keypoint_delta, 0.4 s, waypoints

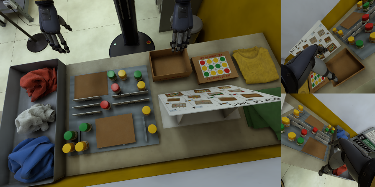R -356 469 396, 0 100 0, 2 0 -100, 96, tips 15 -12 123, 21 106 124, 4 106 125, -13 107 122, -28 104 102. L 119 489 396, 0 100 0, -2 0 100, 96, tips 15 12 123, 21 -106 124, 4 -106 125, -13 -107 122, -28 -104 102. Base. Camera 733, -5 96 28, 100 6 0

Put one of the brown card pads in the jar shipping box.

L500500500500500490500500510i496500500m500544485r500542494l502524507
